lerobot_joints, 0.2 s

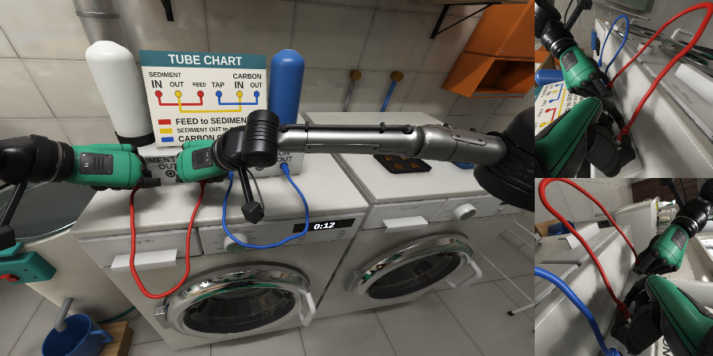R joints 116 36 -99 109 64 -37 -16, 592 33 29, 67 0 -74, 0 100 0, 3, tips 22 33 107, 19 57 107, 7 45 63, -10 43 56, -22 42 51. L joints 114 68 -97 114 98 -36 -61, 590 161 27, 64 0 -76, 0 100 0, 3, tips 20 -33 106, 20 -58 108, 7 -45 63, -10 -43 56, -22 -42 51. Torso joints 127. Base. Camera 218 -19 320, 76 -19 -62, -20 -98 6
{"right_j1.pos": 116.0, "right_j2.pos": 36.4, "right_j3.pos": -99.3, "right_j4.pos": 108.8, "right_j5.pos": 64.2, "right_j6.pos": -37.1, "right_j7.pos": -15.7, "right_grip.pos": 3, "right_thumb_x.pos": 21.9, "right_thumb_y.pos": 32.8, "right_thumb_z.pos": 106.7, "right_index_x.pos": 18.6, "right_index_y.pos": 56.8, "right_index_z.pos": 107.2, "right_middle_x.pos": 6.5, "right_middle_y.pos": 44.7, "right_middle_z.pos": 62.9, "right_ring_x.pos": -10.5, "right_ring_y.pos": 42.9, "right_ring_z.pos": 55.8, "right_little_x.pos": -21.8, "right_little_y.pos": 41.9, "right_little_z.pos": 51.1, "left_j1.pos": 113.8, "left_j2.pos": 68.2, "left_j3.pos": -96.9, "left_j4.pos": 114.2, "left_j5.pos": 97.5, "left_j6.pos": -36.3, "left_j7.pos": -60.8, "left_grip.pos": 3, "left_thumb_x.pos": 19.7, "left_thumb_y.pos": -33.3, "left_thumb_z.pos": 106.3, "left_index_x.pos": 19.8, "left_index_y.pos": -57.7, "left_index_z.pos": 108.1, "left_middle_x.pos": 6.7, "left_middle_y.pos": -44.7, "left_middle_z.pos": 63.0, "left_ring_x.pos": -10.2, "left_ring_y.pos": -42.9, "left_ring_z.pos": 56.0, "left_little_x.pos": -22.1, "left_little_y.pos": -41.6, "left_little_z.pos": 50.6, "t1.pos": 127.0, "forward.pos": 0.0, "left.pos": 0.0, "turn_left.pos": 0.0}

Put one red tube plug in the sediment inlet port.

{"right_j1.pos": 115.6, "right_j2.pos": 36.4, "right_j3.pos": -99.5, "right_j4.pos": 108.2, "right_j5.pos": 62.8, "right_j6.pos": -35.9, "right_j7.pos": -16.5, "right_grip.pos": 0, "right_thumb_x.pos": 19.1, "right_thumb_y.pos": 41.8, "right_thumb_z.pos": 102.7, "right_index_x.pos": 20.0, "right_index_y.pos": 48.9, "right_index_z.pos": 103.4, "right_middle_x.pos": 6.5, "right_middle_y.pos": 44.8, "right_middle_z.pos": 62.8, "right_ring_x.pos": -10.7, "right_ring_y.pos": 43.2, "right_ring_z.pos": 55.3, "right_little_x.pos": -21.4, "right_little_y.pos": 41.8, "right_little_z.pos": 51.2, "left_j1.pos": 113.4, "left_j2.pos": 68.3, "left_j3.pos": -96.9, "left_j4.pos": 114.3, "left_j5.pos": 95.8, "left_j6.pos": -34.7, "left_j7.pos": -60.9, "left_grip.pos": 0, "left_thumb_x.pos": 19.9, "left_thumb_y.pos": -40.6, "left_thumb_z.pos": 103.0, "left_index_x.pos": 20.5, "left_index_y.pos": -48.7, "left_index_z.pos": 103.1, "left_middle_x.pos": 6.8, "left_middle_y.pos": -44.8, "left_middle_z.pos": 62.9, "left_ring_x.pos": -10.6, "left_ring_y.pos": -42.4, "left_ring_z.pos": 55.5, "left_little_x.pos": -21.7, "left_little_y.pos": -41.6, "left_little_z.pos": 50.5, "t1.pos": 127.1, "forward.pos": 0.1, "left.pos": 0.0, "turn_left.pos": 0.0}
